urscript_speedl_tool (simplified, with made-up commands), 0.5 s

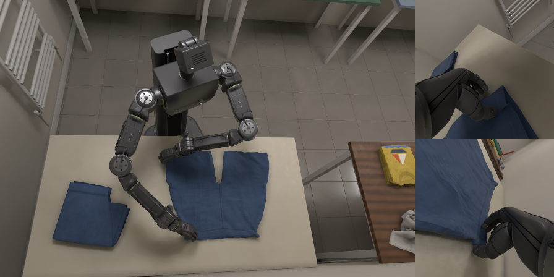R 80 1420 125, 6 94 -34, 99 -9 -6, 37, tips 13 14 104, 18 64 105, 3 64 105, -11 65 102, -23 67 92. L -36 1421 515, 0 100 1, 99 0 11, 37, tips 13 -15 104, 18 -64 105, 3 -64 105, -10 -65 102, -23 -66 91. Base. Camera 1445, 11 91 41, 99 -12 0

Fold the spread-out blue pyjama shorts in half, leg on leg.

right: speedl(in_tool([0.002, -0.001, 0.011, 0.00, 0.00, 0.00]), a=5)
right: rq_move(139)
right: set_thumb([0.000, 0.000, 0.000])
right: set_index([0.000, 0.000, 0.000])
right: set_middle([0.000, 0.000, 0.000])
right: set_ring([0.000, 0.000, 0.000])
right: set_little([0.000, 0.000, 0.000])
left: speedl(in_tool([0.002, 0.000, 0.013, 0.01, -0.01, 0.00]), a=5)
left: rq_move(139)
left: set_thumb([0.000, 0.000, 0.000])
left: set_index([0.000, 0.000, 0.000])
left: set_middle([0.000, 0.000, 0.000])
left: set_ring([0.000, 0.000, 0.000])
left: set_little([0.000, 0.000, 0.000])
set_base([0.000, 0.000, 0.000])
